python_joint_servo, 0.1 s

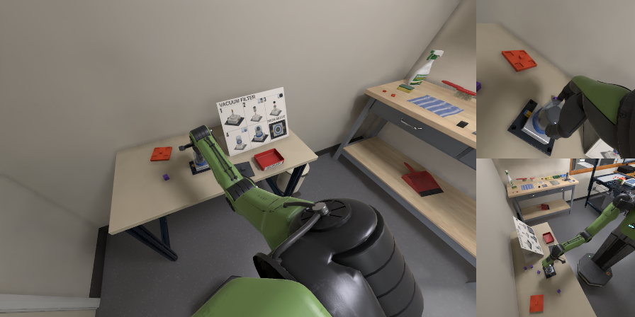R joints 38 8 67 -69 10, 688 -242 942, 0 0 -100, 97 -22 0, 33, tips 13 13 124, 15 78 126, 6 44 70, -10 41 62. Torso joints 791. Head -38 48. Camera 112 -48 1544, 53 -41 -74, -62 -79 0
arm.servo_j([0.670, 0.135, 1.174, -1.206, 0.178])
arm.gripper.move(0.033)
arm.move_thumb(0.013, 0.013, 0.124)
arm.move_index(0.015, 0.078, 0.126)
arm.move_middle(0.006, 0.044, 0.070)
arm.move_ring(-0.010, 0.041, 0.062)
torso.move(0.791)
head.move(-0.664, 0.838)

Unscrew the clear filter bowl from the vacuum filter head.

arm.servo_j([0.669, 0.135, 1.176, -1.208, 0.178])
arm.gripper.move(0.017)
arm.move_thumb(0.007, 0.035, 0.121)
arm.move_index(0.021, 0.057, 0.121)
arm.move_middle(0.006, 0.044, 0.069)
arm.move_ring(-0.010, 0.041, 0.063)
head.move(-0.661, 0.838)
